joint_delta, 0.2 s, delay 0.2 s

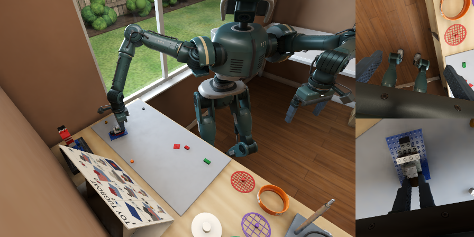R joints 59 128 -110 99 100 -43 43, 36 -654 50, -5 -8 -100, -98 -21 6, 14. L joints 109 14 -93 80 -72 95 -114, 475 21 310, 0 0 -100, 0 -100 0, 110. Torso joints 369. Base. Camera 851 -541 797, -71 18 -68, 28 96 -4

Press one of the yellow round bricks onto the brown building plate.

R548500479452576463406486 L500499500499500500500500 B500500500
